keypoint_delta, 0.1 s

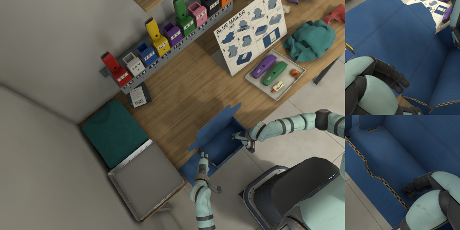R 111 1240 273, 5 94 -33, -78 24 58, 79, tips 12 -7 104, 18 84 105, 3 84 105. L -65 1164 191, 4 91 42, -2 42 -91, 33, tips 12 -17 105, 18 -62 106, 3 -62 105. Base. Camera 1268, -18 92 34, 98 19 0

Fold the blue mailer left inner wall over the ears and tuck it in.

R497510503503496498511500492t500501500i500498500m499502500 L481506491533497498509495505t500501500i500499500m500500500
